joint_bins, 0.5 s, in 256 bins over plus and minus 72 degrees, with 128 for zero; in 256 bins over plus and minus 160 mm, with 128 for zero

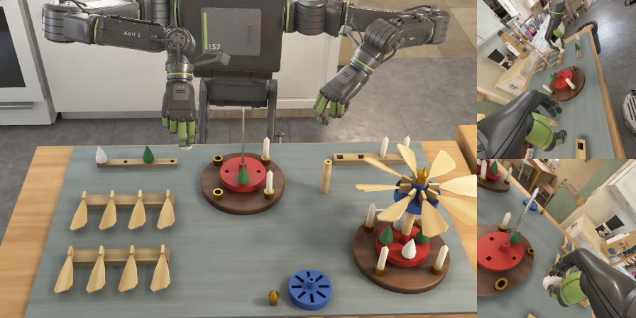R joints 110 36 -97 121 65 -80 78, 462 -83 140, 7 -8 -99, 99 16 5, 12, tips 15 31 124, 24 59 125, 6 59 125, -10 42 57, -22 41 51. L joints 90 82 -71 122 110 -70 -14, 375 266 159, 1 -2 -100, -58 82 -2, 33, tips 14 -23 124, 24 -71 125, 6 -71 125, -10 -40 66, -22 -39 59. Torso joints 361. Base. Camera 1512 104 1008, -75 -4 -66, -6 100 0

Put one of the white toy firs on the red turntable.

122 94 126 106 122 119 145 1 128 128 128 128 128 128 128 128 128 128 128 128 128 128 128 120 141 127 97 150 109 63 88 128 128 128 128 128 128 128 128 128 128 128 128 128 128 128 127 128 128 128
